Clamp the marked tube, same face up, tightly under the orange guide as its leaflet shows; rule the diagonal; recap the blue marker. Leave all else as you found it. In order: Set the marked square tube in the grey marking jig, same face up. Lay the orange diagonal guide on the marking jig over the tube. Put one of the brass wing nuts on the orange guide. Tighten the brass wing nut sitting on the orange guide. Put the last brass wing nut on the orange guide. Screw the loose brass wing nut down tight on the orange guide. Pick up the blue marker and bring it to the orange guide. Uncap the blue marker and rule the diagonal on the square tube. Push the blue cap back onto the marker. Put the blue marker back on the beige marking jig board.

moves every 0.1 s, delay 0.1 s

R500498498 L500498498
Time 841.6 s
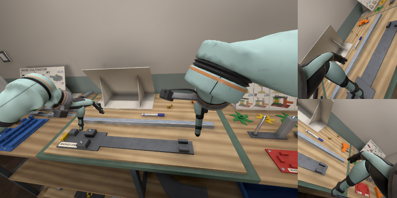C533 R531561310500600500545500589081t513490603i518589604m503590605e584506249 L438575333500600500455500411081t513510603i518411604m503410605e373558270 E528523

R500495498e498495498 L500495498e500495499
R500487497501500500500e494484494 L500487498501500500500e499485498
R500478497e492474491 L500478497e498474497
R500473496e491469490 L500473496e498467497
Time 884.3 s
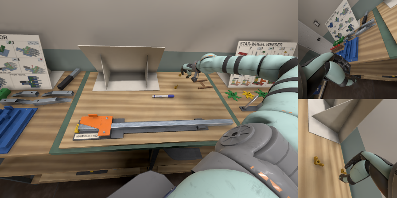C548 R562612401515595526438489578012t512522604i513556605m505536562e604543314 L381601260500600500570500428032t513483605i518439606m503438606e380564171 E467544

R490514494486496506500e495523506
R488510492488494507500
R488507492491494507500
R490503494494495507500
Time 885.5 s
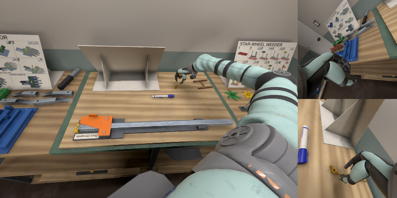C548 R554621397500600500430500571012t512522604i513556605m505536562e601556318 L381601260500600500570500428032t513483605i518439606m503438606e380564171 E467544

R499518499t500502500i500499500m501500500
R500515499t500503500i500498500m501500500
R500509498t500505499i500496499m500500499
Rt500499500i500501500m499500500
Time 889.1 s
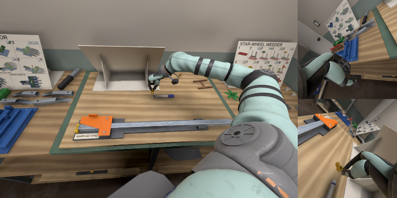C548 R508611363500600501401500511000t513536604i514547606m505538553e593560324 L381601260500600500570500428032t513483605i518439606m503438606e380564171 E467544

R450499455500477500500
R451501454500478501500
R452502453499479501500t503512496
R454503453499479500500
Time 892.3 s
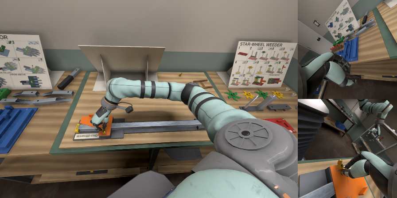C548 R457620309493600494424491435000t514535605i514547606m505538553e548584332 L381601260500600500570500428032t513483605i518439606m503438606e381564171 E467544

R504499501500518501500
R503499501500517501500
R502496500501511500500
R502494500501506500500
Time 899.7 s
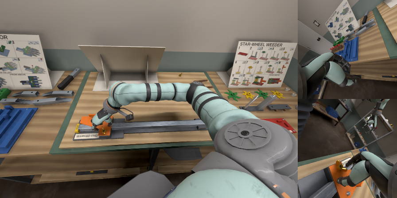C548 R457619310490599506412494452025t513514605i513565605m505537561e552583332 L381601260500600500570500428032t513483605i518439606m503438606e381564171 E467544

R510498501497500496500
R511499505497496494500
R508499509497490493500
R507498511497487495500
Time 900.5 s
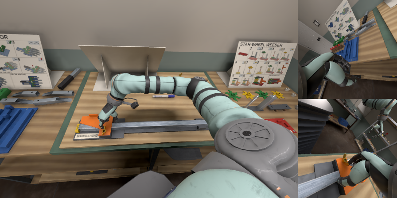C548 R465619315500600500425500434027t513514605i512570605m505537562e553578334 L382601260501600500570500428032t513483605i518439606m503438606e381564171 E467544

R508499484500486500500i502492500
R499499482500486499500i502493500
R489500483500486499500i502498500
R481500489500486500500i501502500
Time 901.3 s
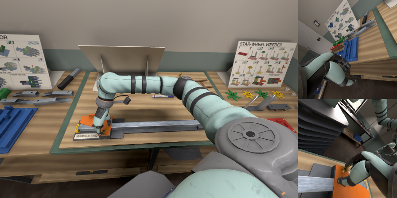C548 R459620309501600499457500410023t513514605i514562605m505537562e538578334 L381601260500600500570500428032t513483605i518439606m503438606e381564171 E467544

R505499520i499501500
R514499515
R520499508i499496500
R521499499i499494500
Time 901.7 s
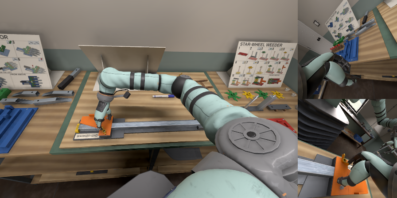C548 R460620316500600499457500410027t513514605i513570605m505537562e539577334 L381601260500600500570500428032t513483605i518439606m503438606e381564171 E467544

R519499489i500492500
R512499483500499500500i502492500
R504500479i502494500
R495500480
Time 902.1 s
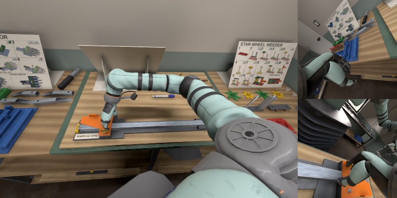C548 R466619313500600500457500410024t512514605i512563605m505537562e546577335 L382601260500600500570500428032t513483605i518439606m503438606e381564170 E467544

R486500485
R481500495i500504500
R481500504i500505500
R486499513i499506500
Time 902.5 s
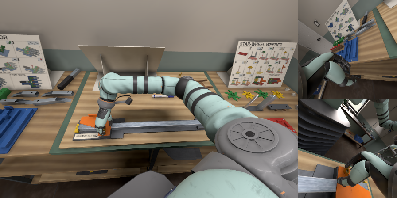C548 R462620308500600500458500409022t512514605i513559605m505537562e540578334 L381601260500600500570500428032t513483605i518439606m503438606e380564171 E467544

R494499519i499505500
R504499520i499502500
R513499516
R519499509i499496500
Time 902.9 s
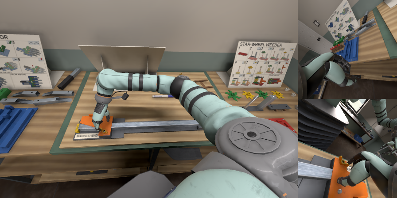C548 R458620315500600499458500409027t513514605i513569605m505537562e537577334 L381601261500600500570500428032t513483605i518439606m503438606e381564171 E467544

R522499500i500494500
R520499491i501492500
R514499484i502492501
R506500480i502493500
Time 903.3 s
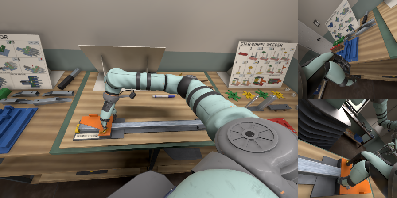C548 R465620315500600500457500410026t512514605i511568605m505537562e545577335 L382601260501600500570500428032t513483605i518439606m503438606e381564170 E467544

R496500479
R488500484i501501500
R482500492i501504501
R481500502i500506501
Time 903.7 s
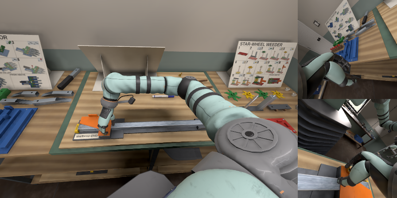C548 R463620308500600500458500409021t512514605i513558605m505537562e542578334 L381601260500600500570500428032t513483605i518439606m503438606e380564170 E467544

R484499511i500506501
R492499517i499506500
R502499520
R511499517i498499499
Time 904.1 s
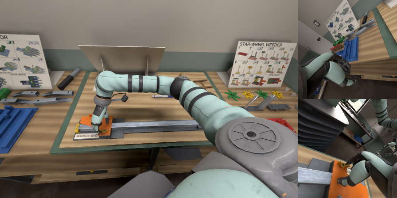C548 R457620312500600499458499409026t513514605i514567606m505537562e536578334 L381601261500600500570500428032t513483605i518439606m503438606e381564171 E467544

R519499511
R521499502i499493500
R521499493i500492500
R516499485i502492500
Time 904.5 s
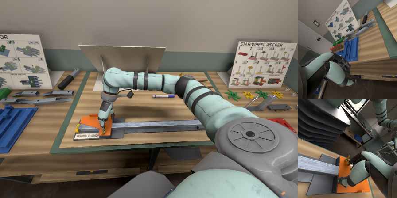C548 R463620317500600500458500409027t513514605i511570605m505537562e543577334 L382601260500600500570500428032t513483605i518439606m503438606e381564171 E467544

R508499479i502493500
R498500479
R489500483i501500500
R483500492i501503500
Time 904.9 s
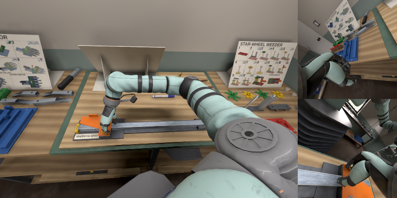C548 R465620310500600500457500409022t512514605i513559605m505537562e545578334 L381601260500600500570500428032t513483605i518439606m503438606e381564170 E467544

R480499501i500505500
R484499509i499506500
R490499517i498505500
R500499520i498503500
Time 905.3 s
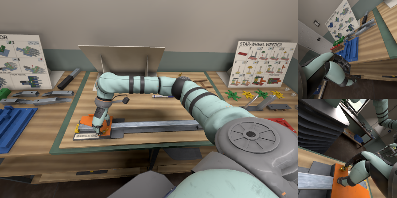C548 R458620310500600499458500409024t513514605i514563605m505537562e537578334 L381601261500600500570500428032t513483605i518439606m503438606e381564171 E467544

R509499518
R513499512
R513499504i500495500
R508494500i501493500
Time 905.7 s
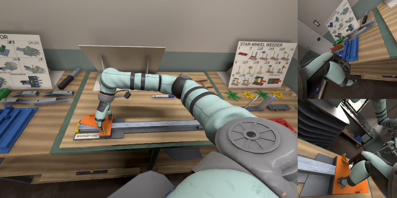C548 R459621316500600499458499409027t513514605i512570605m505537562e539577334 L381601260500600500570500428032t513483605i518439606m503438606e381564171 E467544

R503487499t500501500i501496501
R496485485500495500500t500505499i501500500
R490489464500487500500t500505500i501502500
R490494465500478500500t500505500
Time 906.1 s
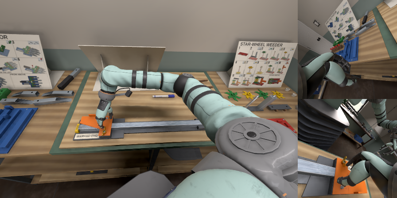C548 R461618316500600500458500409026t513514605i511568606m505537562e539575335 L381601260500600500570500428032t513483605i518439606m503438606e381564170 E467544

R495497483500470500500t500504500
R500498496500465500500t500504500
R501499500500464500500t500504500
R501499500500464500500t500502499i500496500
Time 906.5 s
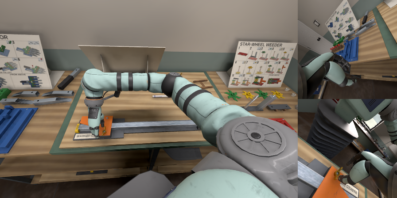C548 R457616305500600500502500400021t513520605i512570605m505537563e526573333 L381601260500600500570500428032t513483605i518439606m503438606e381564171 E467544

R502498499500464500500t501506499i501491500m500500498
R502498499500474500500t500501500i500495500m499500500
R501498500500488500500i500492500
Rm500500501
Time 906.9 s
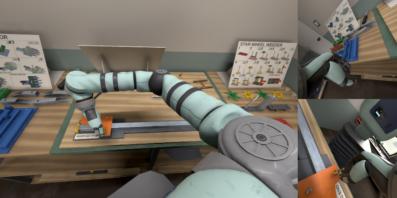C548 R457616305500600499549500413013t513525604i513564605m505537562e515569329 L382601260500600500570500428032t513483605i518439606m503438606e381564171 E467544

R502499500i500495500
Ri500495500
Rt500503499i500497499
R502499499t500501500i500497500
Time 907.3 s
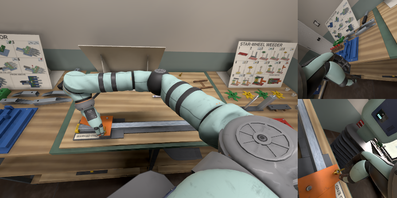C548 R457616305500600499551500414012t513523605i513559605m505537562e514568329 L382601260500600500570500428032t513483605i518439606m503438606e381564171 E467544

R505501501501496500500t500507498i501493498
R508504503501492500500t502518494i503481494m500500498
R506506502500491500500t500502499i500497499m499500500
R503508500500492500500t501511496i501490496m500500498
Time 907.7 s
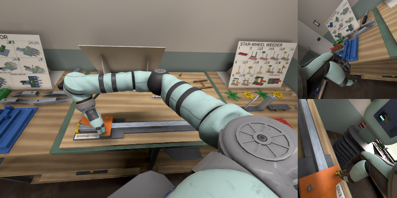C548 R459617306500600500556500417001t513530603i514550604m505537562e515568329 L382601260500600500570500428032t513483605i518439606m503438606e381564171 E467544

R501507499500495500500t499489503i498510503m500500501
R501505500500501500500
R502502500500515500500
R502502500501527500500t499488504i499508503
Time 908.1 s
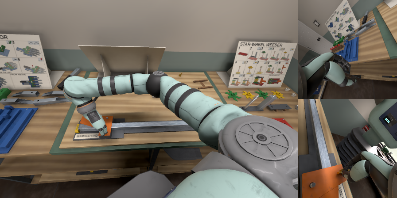C548 R459620306500600500562500421000t514534602i514548603m505537562e514570328 L381601260500600500570500428032t513483605i518439606m503438606e381564171 E467544

R501503501500531500500t499488503i500502501
R501503502500532500500t500487503
R502503502500533500500t500485503e527516504
R502503502500533501500t501484504
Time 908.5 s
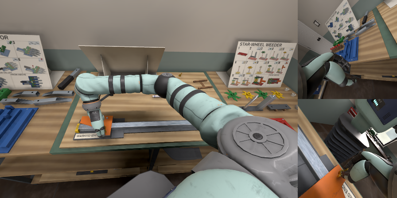C548 R459620306500600501523501403002t512531602i513555606m505537562e522574332 L381601261500600500570500428032t513483605i518439606m503438606e381564171 E467544

R502503502499533501500t502483504
R502503503499533500500t503482504
R502504503500533500500t504481503i499500500
R503504503500533500500t505480503
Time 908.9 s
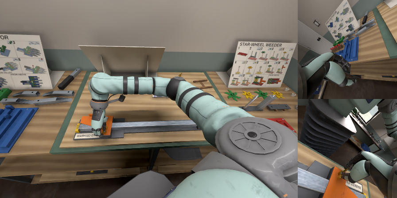C548 R459619306500600501474501403003t510530603i513555606m505537562e534578334 L381601261500600500570500428032t513483605i518439606m503438606e381564172 E467544

R503504504499533500500t506479502
R504504504499532501500t507478502i499500499
R504504503500528501500t507477502
R505504503500525500500t508476503
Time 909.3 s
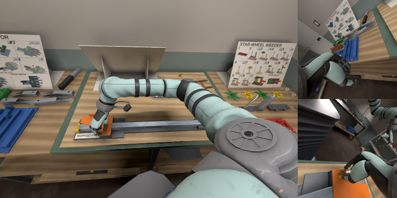C548 R458619306500600500437501422004t510529603i513555606m505537562e544580334 L382601261501600500570500428032t513483605i518439606m503438606e381564172 E467544

R506504503500523500500t509476503
R506504503500523500500t507487503i500499500
R506504503499523500500t505502500i501492498m500500498e511508496
R506504502499523501500t506510497i502486496m500500497
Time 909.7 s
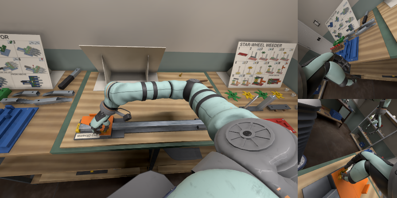C548 R459619306501600501412501453004t508529603i513555605m505537562e550580334 L382601261501600500570500428032t513483605i518439606m503438606e382564172 E467544

R505503502500524501500t506511497i501484495
R504503502500524500500t507507498i501486495m500500497
R503503502500523500500t507502500i500488496m500500497
R503502502500523500500t507498501i499491497
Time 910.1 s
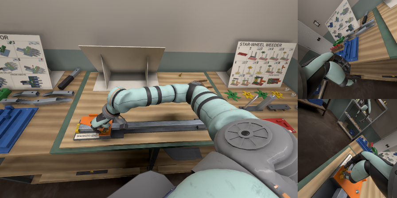C548 R459620306500600500401500485000t506535601i514556605m505537559e551583333 L381601261500600500570500428032t513483605i518439606m503438606e381564172 E467544

R503502502500524500500t508496502i499494498m500500497
R503502503500524500500i499495499
R504502503501523500500t509497502i499493498m500500498
R504502502501523500500t509501501i499490497m500500498
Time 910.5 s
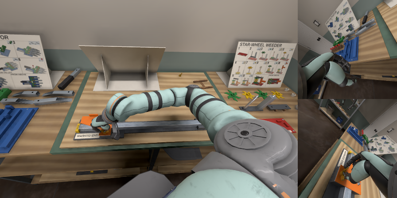C548 R459620306500600500402500517000t504534600i515555605m505537556e550586331 L382601261501600500570500428032t513483605i518439606m503438606e381564172 E467544

R504502502500524500500t510502501i499489497
R505502503500525500500t511501501m500501498e488513492
R505501503500524500500t511499502i498491497
R505501503500524500500t512495503i497494498
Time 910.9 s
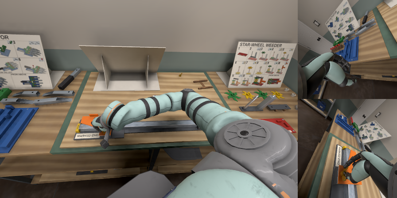C548 R459620306500600500412500548000t501537600i517554605m505537554e545590329 L382601261501600500570500428032t513483605i518439606m503438606e381564172 E467544

R505501503500524500500t512493504i497496499
R505501503501525500500t512491504i497497499m500500501
R506501504501525500500t508490504i496498499m500499503
R506501505500524500500i496499499m500499504
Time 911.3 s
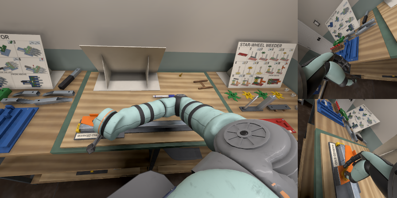C548 R459620306500600500429500571000t505537600i517555606m505538553e539595325 L382601261501600500570500428032t513483605i518439606m503438606e382564172 E467544

R507501507500524500500t502491503i496500500m500500507
R508501507501523500500t501495501m500500505e485505491
R509501507501515500500i495500500m500500505e491499498
R505499502500498501500i493501500e498500499
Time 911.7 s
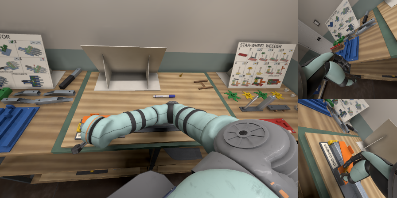C548 R459620306500600500459500591008t512525604i518554606m505537559e532599321 L383602261501600500570500428032t513483605i518439606m503438606e383564173 E467544

hold
Ri494500499m500500501
R506499504500503500500i494499499
hold
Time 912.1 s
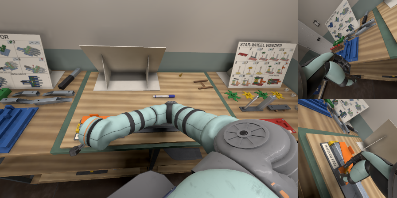C548 R458620304499600500455500589009t513524604i516555606m505537562e531599320 L382601261500600500570500428032t513483605i518439606m503438606e382564172 E467544

R508499505500502500500t500497501i494500499
R513500509500497500500t500495500i493504498
R518501514501490500500t500495500
R518500515501483500500i492505498
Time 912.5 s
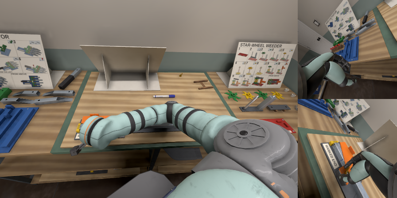C548 R458620304500600499453501588011t513522605i515556606m505537562e533598321 L383601261501600500570500428032t513483605i518439606m503438606e383564172 E467544

R516500514501478500500i491506499
R513498513501481500500i491506499
R510496512501489500500i490504499
R507489512500497500500i490503499
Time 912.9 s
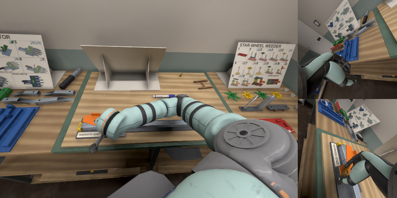C548 R460620306500600500426500568017t513519604i514560605m505537562e543594328 L383601262500600500570500428032t513483605i518439606m503438606e382564174 E467544

R506481510
R505480507i492499499
R504485503i493496498
R504488502503502502500i494494498
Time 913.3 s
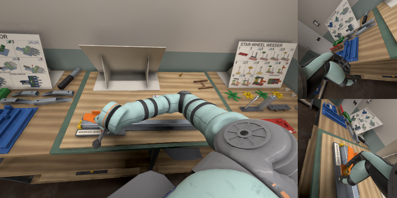C548 R461618306502600498423503564020t512519604i511566606m505537562e543591327 L382601261501600500570499428032t513483605i518439606m503438606e382564171 E467544

Ri495493498
Ri495491498
R504491503i496489498
R504493502i497488497
